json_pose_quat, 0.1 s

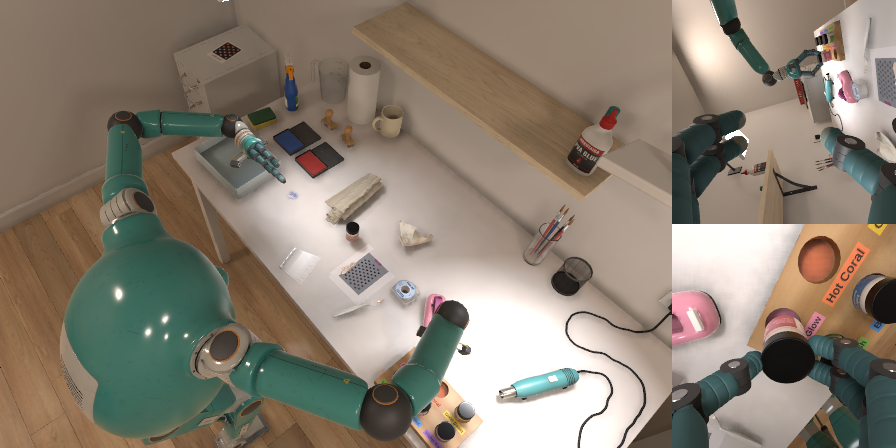R 474 -439 101, -7 5 -100, -86 -50 4, 33, tips 0 -24 144, 12 27 146, -12 26 146. L 466 177 258, 0 -100 0, 34 0 -94, 60, tips 0 39 146, 12 -38 146, -12 -38 147. Base. Camera 7 -601 1305, 38 42 -82, 77 -64 3
{"right": {"position": [0.474, -0.439, 0.101], "rotation": [0.001, -0.866, 0.498, 0.044], "gripper": 0.033, "thumb": [0.000, -0.024, 0.144], "index": [0.012, 0.027, 0.146], "middle": [-0.012, 0.026, 0.146]}, "left": {"position": [0.466, 0.177, 0.258], "rotation": [0.119, 0.121, 0.698, -0.696], "gripper": 0.060, "thumb": [0.000, 0.039, 0.146], "index": [0.012, -0.038, 0.146], "middle": [-0.012, -0.038, 0.147]}, "base": [0.000, 0.000, 0.000]}

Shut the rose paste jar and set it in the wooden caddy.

{"right": {"gripper": 0.018, "thumb": [0.000, 0.006, 0.131], "index": [0.012, 0.000, 0.137], "middle": [-0.012, 0.000, 0.137]}, "left": {"index": [0.012, -0.039, 0.147]}}
